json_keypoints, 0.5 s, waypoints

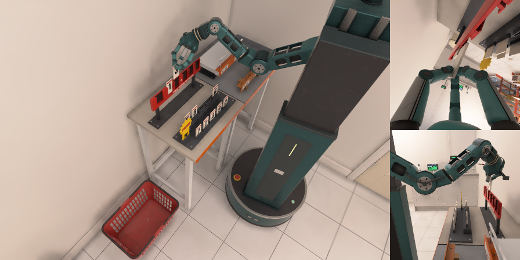R -106 621 265, -73 19 -66, -23 -97 -2, 1, tips 0 -12 153, 6 4 151, -7 4 151. Base. Camera -944 158 1086, 54 23 -81, 43 -90 3
{"arm": {"points": [-18.7, 598.5, 344.8, -103.5, 631.1, 265.7, -108.3, 610.4, 265.3], "thumb": [0.0, -12.0, 152.9], "index": [6.3, 3.6, 151.0], "middle": [-6.5, 3.8, 151.3]}, "base": [0.0, 0.0, 0.000]}

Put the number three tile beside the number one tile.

{"arm": {"points": [-19.3, 598.6, 329.4, -103.8, 632.4, 250.3, -109.3, 609.3, 249.8], "thumb": [0.0, 7.5, 141.5], "index": [-6.7, -10.4, 140.0], "middle": [5.5, -11.2, 140.3]}, "base": [0.8, 0.0, -0.001]}
